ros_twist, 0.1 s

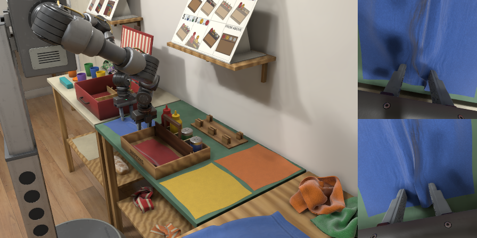R 433 63 15, -3 20 -98, 99 14 0, 42. L 405 249 14, 1 -8 -100, -99 -14 0, 42. Base. Camera -44 -1450 842, 36 82 -44, 91 -42 -3

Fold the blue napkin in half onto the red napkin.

right_twist: {linear: {x: 0.000, y: 0.000, z: 0.000}, angular: {x: 0.00, y: 0.00, z: 0.00}}
right_gripper: {position: 0.035}
left_twist: {linear: {x: 0.000, y: 0.000, z: 0.000}, angular: {x: 0.00, y: 0.00, z: 0.00}}
left_gripper: {position: 0.035}
cmd_vel: {linear: {x: 0.000, y: 0.000}, angular: {z: 0.00}}
